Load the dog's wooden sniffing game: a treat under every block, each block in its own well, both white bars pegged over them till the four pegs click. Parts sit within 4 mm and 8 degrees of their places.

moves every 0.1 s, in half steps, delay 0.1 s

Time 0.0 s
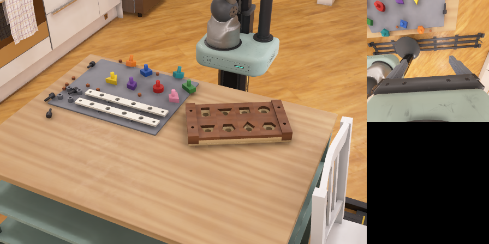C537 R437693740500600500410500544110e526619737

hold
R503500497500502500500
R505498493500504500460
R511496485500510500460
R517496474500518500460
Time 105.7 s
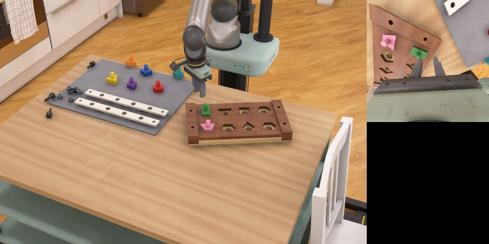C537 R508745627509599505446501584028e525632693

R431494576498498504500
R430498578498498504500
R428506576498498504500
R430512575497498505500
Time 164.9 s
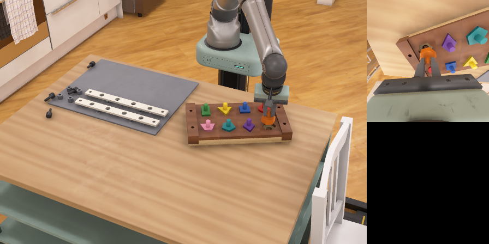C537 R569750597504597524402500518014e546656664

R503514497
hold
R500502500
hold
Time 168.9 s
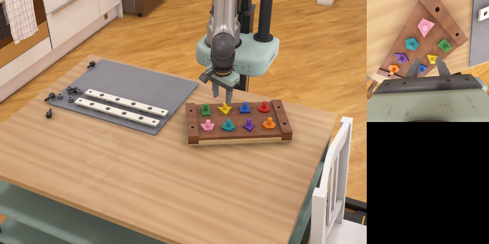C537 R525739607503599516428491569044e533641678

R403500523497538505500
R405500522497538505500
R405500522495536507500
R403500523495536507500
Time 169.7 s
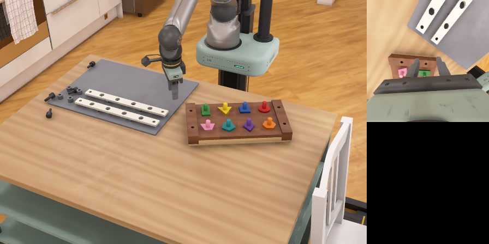C537 R483739617502600509477492597044e520639683

R404502521495538504500
R405504522495536504500
R405514522495536504500
R408526522494536502500
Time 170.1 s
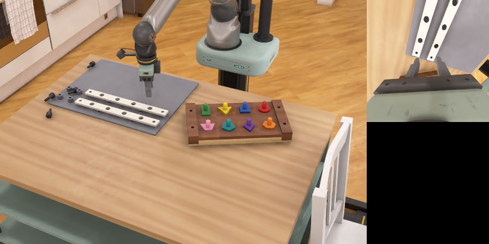C537 R462739622501600505505495600044e513642682

R411540522494534502500
R415548521497532503500
R427550516497528503500
R438544514496524501500
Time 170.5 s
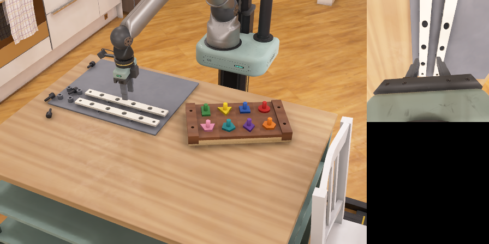C537 R442747626501600501532498595044e502649680

R455532510496516501500
R473520505498510501500
R491508502
hold
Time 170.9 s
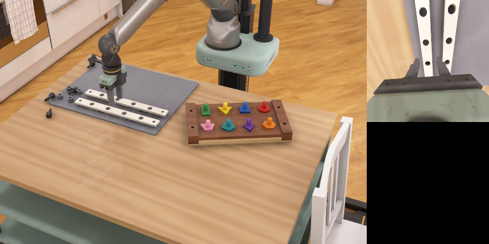C537 R432755628500600499544501590044e496655678

R500500500
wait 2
R500502500
R499504498
R499512498
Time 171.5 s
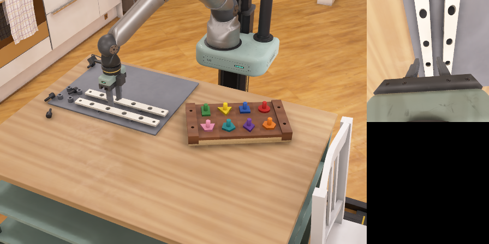C537 R431755629500600499544501590044e496655678

R500520497500500497500
R500528497
R499532498
R499530498
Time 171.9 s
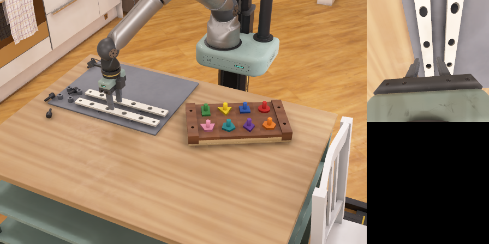C537 R431759628501600500544500590044e494658677

R500528500
R500520500
R500512500
R500506500
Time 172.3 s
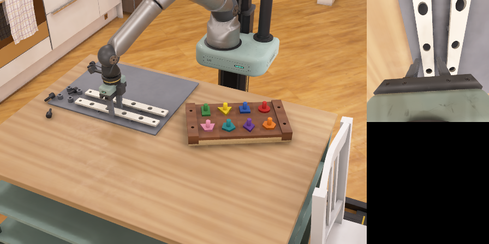C537 R431765628501600499544500590044e493661675

hold
R500500500500500500460
R500500500500500500460
R500500500500500500468
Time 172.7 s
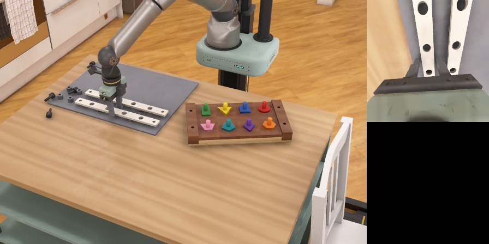C537 R431766628501600499544500590032e493661675

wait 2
R500498500
R502492499
R504482499
R509474498
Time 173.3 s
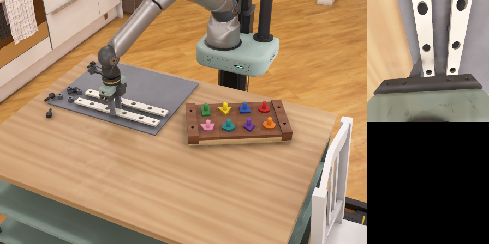C537 R431765628501600499544500590031e493661675

R519462494500498500500
R533452489500494500500
R552444484500492500500
R568442480500492500500
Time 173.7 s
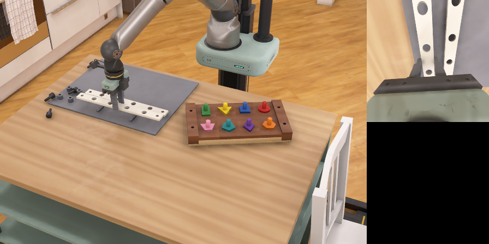C537 R435757627501600499542500591031e497655677

R578446477500490500500
R585454473500488500500
R593468472502488499500
R597480471502488499500
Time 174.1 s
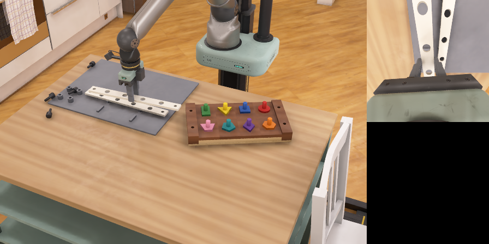C537 R452746622501600499535501594031e508646680

R598490470500488500500
R600496468500488500500
R603500469500486500500
R603500469500486500500
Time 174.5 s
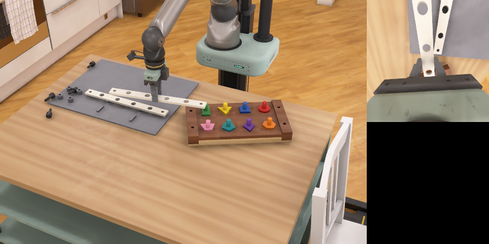C537 R474743615501600499527500596031e519641681

R603500469500488500500
R601500470500488500500
R603500469500486500500
R603500469500486500500
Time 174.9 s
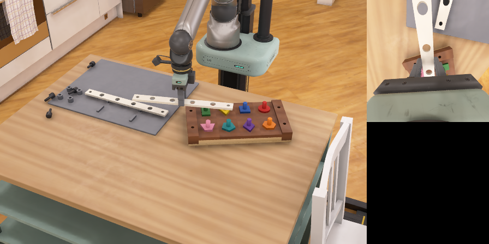C537 R496743609500600500517500599031e529640680

R600502468500488500500
R600502468500488500500
R601504470500486500500
R598510470500486500500
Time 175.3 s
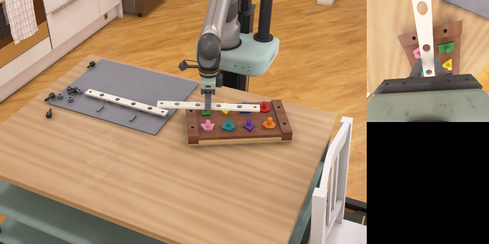C537 R519743602500600500507500600031e538640679

R585516473500488500500
R574520478499492498500
R553522485499494498500
R532522491500496500500
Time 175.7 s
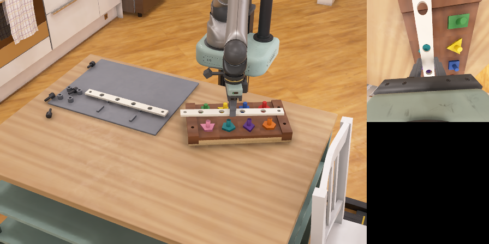C537 R538746596500600500498500600031e545644675

R514516495
R506510498
R500506500
hold
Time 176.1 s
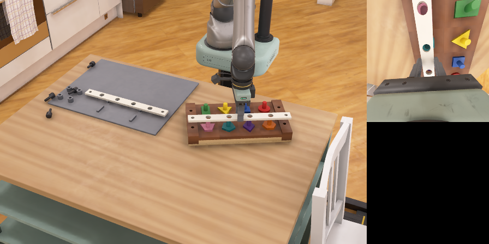C537 R543750595500600500496500600031e547646673

hold
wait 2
R500500503
R500502503
R501506502
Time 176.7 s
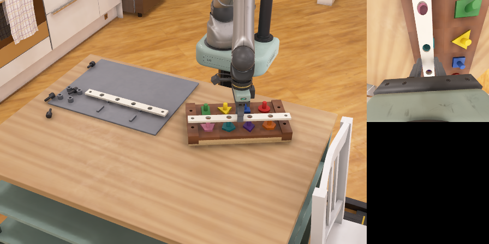C537 R543751595500600500496500600031e547646673

R500510500502500499500
R500512500
R500512500
R500510500
